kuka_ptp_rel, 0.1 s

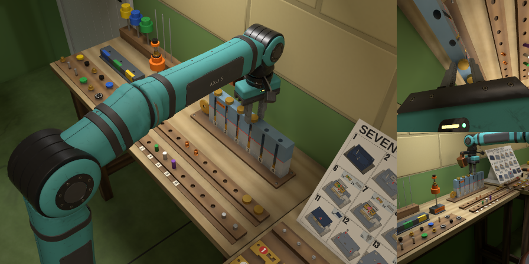R joints 8 3 92 0 84 -71, 685 -87 137, 0 0 -100, -89 46 0, 31. Camera -64 -468 885, 57 44 -70, 60 -80 -1

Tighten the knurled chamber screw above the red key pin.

PTP_REL {A1 0.00, A2 -0.01, A3 -0.01, A4 -0.01, A5 0.00, A6 -11.72}
GRIP(38.8)
